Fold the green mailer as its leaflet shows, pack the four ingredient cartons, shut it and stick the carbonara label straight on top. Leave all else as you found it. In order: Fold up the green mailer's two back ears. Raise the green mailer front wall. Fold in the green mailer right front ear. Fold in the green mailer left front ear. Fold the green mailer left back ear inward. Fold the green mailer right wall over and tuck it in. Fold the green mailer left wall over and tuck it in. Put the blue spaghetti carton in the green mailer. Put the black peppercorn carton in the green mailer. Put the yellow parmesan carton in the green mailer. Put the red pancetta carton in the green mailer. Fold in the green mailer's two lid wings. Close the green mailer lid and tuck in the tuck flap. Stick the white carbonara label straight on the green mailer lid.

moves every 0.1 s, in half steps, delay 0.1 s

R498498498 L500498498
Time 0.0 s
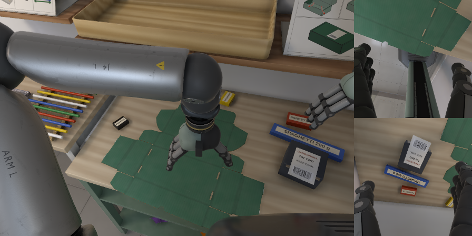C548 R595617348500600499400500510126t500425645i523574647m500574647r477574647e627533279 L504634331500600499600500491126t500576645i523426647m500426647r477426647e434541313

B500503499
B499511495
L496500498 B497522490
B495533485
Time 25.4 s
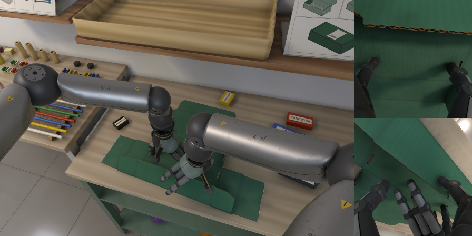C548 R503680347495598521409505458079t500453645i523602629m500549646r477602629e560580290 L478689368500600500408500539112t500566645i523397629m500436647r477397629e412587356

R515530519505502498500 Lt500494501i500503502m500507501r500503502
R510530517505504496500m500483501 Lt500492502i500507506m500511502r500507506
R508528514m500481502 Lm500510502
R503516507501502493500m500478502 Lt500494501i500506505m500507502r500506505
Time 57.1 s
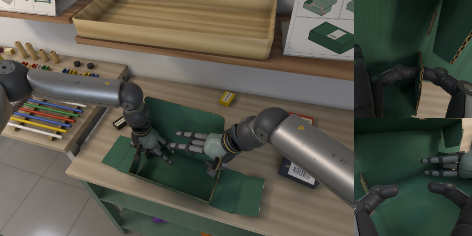C548 R508661349448583522423444531043t500469629i523602629m500530631r477602629e575583267 L461688373502600506403501525000t500518626i523414642m500501626r477419644e392586360

R575482468493500479500
R587494465488500475500
R591504463488500475500e501474482
R587508465493500484500e506484471
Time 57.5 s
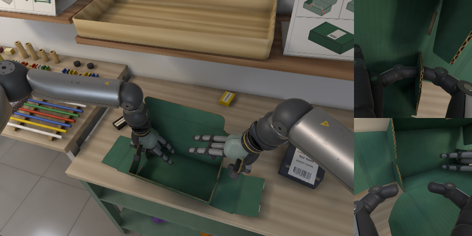C548 R525658342461591517416457534043t500469629i523602629m500530631r477602629e577579260 L461688373502600506403501525000t500518626i523414642m500501626r477419644e392586360

R580504468
R570496470
R559490475
R533490485
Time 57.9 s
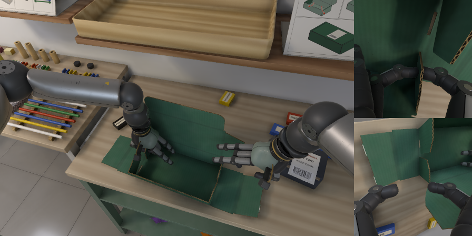C548 R542658334465592515414462535043t500469629i523602629m500530631r477602629e579577252 L461687373502600506403501525000t500518626i523414642m500502626r477419644e392586360

hold
hold
hold
hold
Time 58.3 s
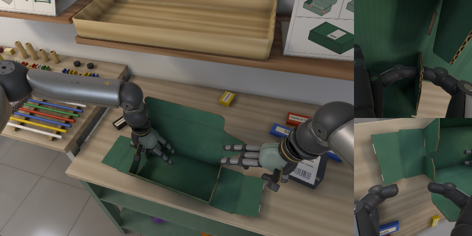C548 R545657333465593515414462535043t500469629i523602629m500530631r477602629e580578250 L461688373502600506403501525000t500518626i523414642m500501626r477419644e392586360

R498500501
hold
R499502503
hold
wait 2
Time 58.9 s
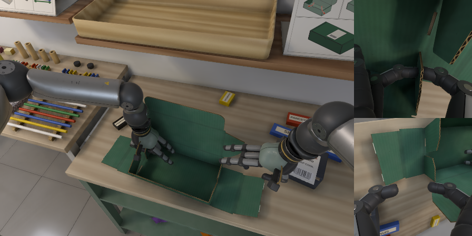C548 R545658333465593515414462535043t500469629i523602629m500530631r477602629e580578250 L461688373502600506403501525000t500518626i523414642m500501626r477419644e392586360

R505524496498500496500
R515554493498502495500
R525580491498502495500
R530594489497500493500e501524513
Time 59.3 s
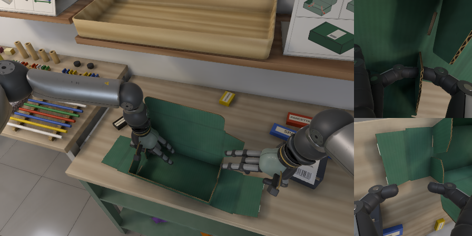C548 R547665332468594514414465536043t500469629i523602629m500530631r477602629e580580250 L461687373502600506403501525000t500518626i523414642m500501626r477419644e392586360

R524602489497500493500
R511598495499500492500
R489570505499500492500
R463532515499500494500
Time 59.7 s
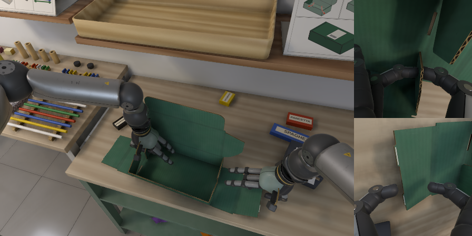C548 R552687330473596511412471537043t500469629i523602629m500530631r477602629e580586254 L461688373502600506403501525000t500518626i523414642m500501626r477419644e392586360

R444484521
R438446524
R443426524502500504500e490468518
R445422523502498505500r500509493e490466516
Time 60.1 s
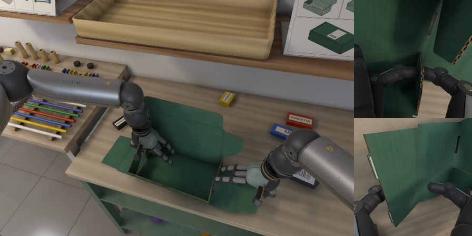C548 R543682334474596512412471538044t500468629i523602629m500530631r477589640e579586259 L461687373502600506403500525000t500518626i523414642m500502626r477419644e392586360

R440422523503498507500r500511491e491470513
R438426524503500512500r500506494
R429436528505500515500r500504497
R420450532507498516500
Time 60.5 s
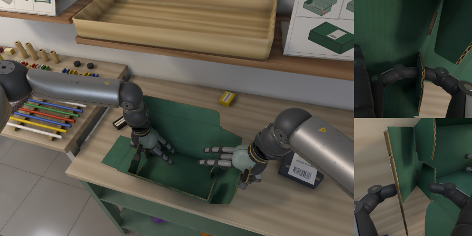C548 R530666340467593514414464536044t500467629i523602629m500530631r477602630e577580261 L461688373503600506403501524000t500518626i523414642m500502626r477419644e392586360

R413466535508498518500
R413482535507500521500t500502500r500499501e491510528
R424504530508500523500
R442516522509500520500
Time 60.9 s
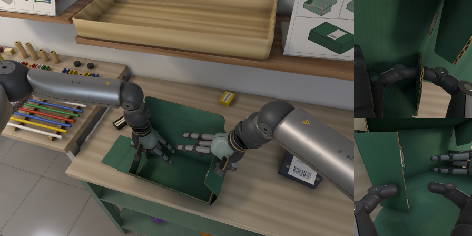C548 R511660348454586520420450533044t500468629i523602629m500530631r477603629e575580266 L461688373502600506403501525000t500518627i523414642m500502626r477419644e392586360

R483502506
R522480490500500500500t500501500
R555476477495500489500
R575482468491500480500
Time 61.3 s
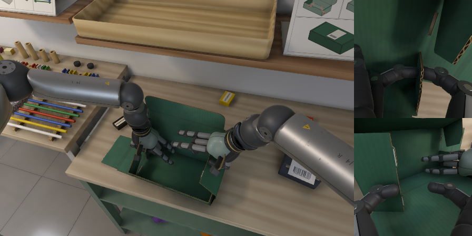C548 R511659348450584521423445532042t500469629i523602629m500530631r477603629e576583265 L461688373502600506403501525000t500518627i523414642m500502626r477419644e392586360

R586494463490500474500e500468480
R593504462490500474500t500499500e500472480
R589506464493500484500e506488471
R581504465
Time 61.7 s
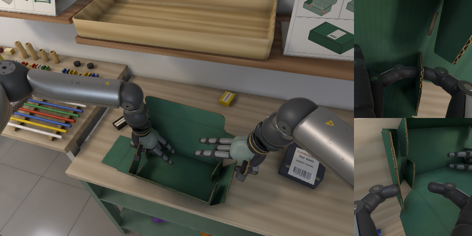C548 R530658340464592516415461535043t500469629i523602629m500530631r477603629e577577259 L461688373502600506403501525000t500518627i523414642m500502626r477419644e392586360

R570496470
R557490476
R533490485
hold
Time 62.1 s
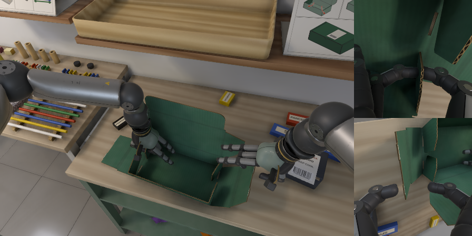C548 R545657333465592515415462535043t500469629i523602629m500530631r477603629e580578250 L461688373502600506403501525000t500518627i523414642m500502626r477419644e392586360

hold
hold
hold
Rt500495506i500496503m500506505r500496503
Rt500484514i500487510m500519514r500487510
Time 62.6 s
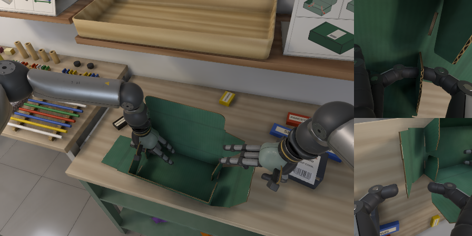C548 R545657333465593515415462535043t500469629i523602629m500530631r477603629e580578250 L461688373502600506403501525000t500518627i523414642m500502626r477419644e392586360

Rt500466517i500478514m500534516r500483512
Rt500466512i500476514m500537510r500479512
Rt500469504i500482509m500526503r500488506
Rr500495502
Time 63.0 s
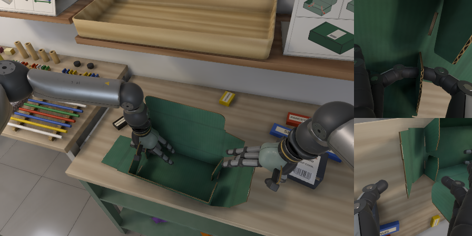C548 R545657333465593515415462535101t500442646i523584642m500561647r477583644e580578250 L461688373502600506403501525000t500518627i523414642m500502626r477419644e392586360

Ri500496502m500504500r500501498
Rr500504497
Rr500504497
Rr500504497 L493512499
Rr500504497 L494506501
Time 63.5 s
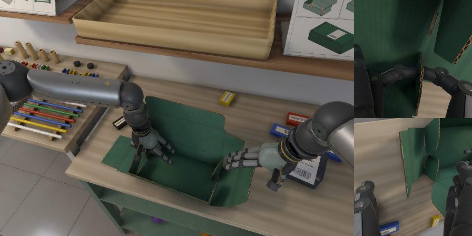C548 R545657333465593515415462535126t500424645i523574647m500574647r477572649e580578250 L461688373502600506403501525000t500518627i523414642m500502626r477419644e392586360

Rr500504497 L495502502
Rr500504497 L495498502
Rr500504497 L495498502
Rr500504497
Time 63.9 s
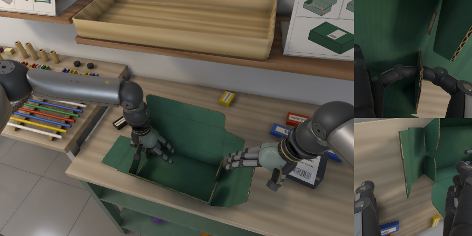C548 R545657334465593515415462535126t500424645i523574647m500574647r477571650e580578250 L461687373502600505403501525000t500517627i523414642m500502628r477419644e392586360

Rr500504497 Lm500520485r500501500
Rr500504497
Rr500505497
Rr500506497 Lr500502501
R504500494t500503500i500497500m500497500r500501496 L496504500
